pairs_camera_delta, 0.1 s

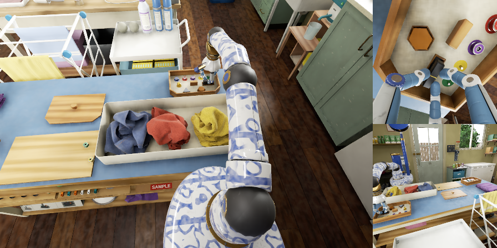R 119 -240 981, -2 48 87, -10 -87 48, 18, tips 0 -18 146, 14 9 147, -14 9 147. Base. Camera 737, 0 -54 -84

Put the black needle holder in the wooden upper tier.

position x=+0 y=+1 z=+3 rotation rx=+0.9 ry=-0.1 rz=+0.6 grip=-15 thumb thumb_x=+0 thumb_y=+7 thumb_z=-3 index index_x=-3 index_y=-4 index_z=-2 middle middle_x=+3 middle_y=-4 middle_z=-2 | base forward=+0 left=+0 turn_left=+0.0
